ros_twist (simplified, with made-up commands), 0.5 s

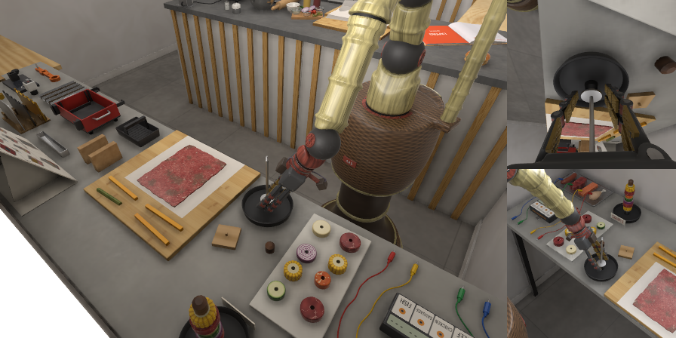R 617 8 51, 28 -41 -87, 82 57 -1, 58. Base. Camera 1024 493 759, -43 -59 -68, -78 62 -4

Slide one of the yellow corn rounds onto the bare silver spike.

twist: {linear: {x: -0.049, y: 0.099, z: 0.043}, angular: {x: 0.00, y: -0.02, z: 0.06}}
gripper: {position: 0.058}
cmd_vel: {linear: {x: 0.000, y: 0.000}, angular: {z: 0.000}}
